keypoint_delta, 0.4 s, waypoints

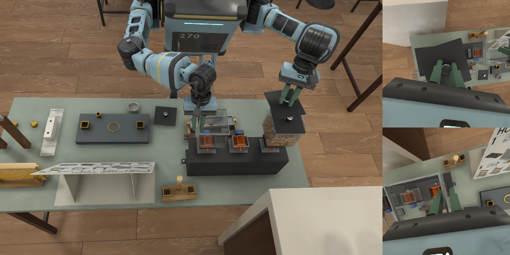R 97 868 515, 2 95 -30, -100 1 -5, 17. L 382 723 545, -10 94 -32, -96 0 28, 21. Base. Camera 1210, 7 86 51, 100 -8 0

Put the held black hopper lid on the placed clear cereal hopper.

R497460502502500496502500495 L500499501520501493480500505
